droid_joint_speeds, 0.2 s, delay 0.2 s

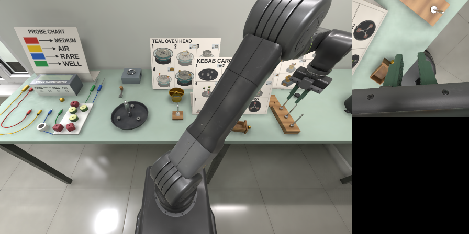R joints 51 42 58 0 80 -2, 380 -507 1066, 0 1 -100, -76 -65 0, 22. Torso joints 469. Base. Head 0 50. Camera -92 -2 1506, 64 0 -77, 0 -100 0

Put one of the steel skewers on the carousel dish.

[0.15, 0.36, -0.60, 0.00, 0.24, -0.15, 0.80, 0.000, 0.000, 0.000, 0.00, 0.00, 0.00]
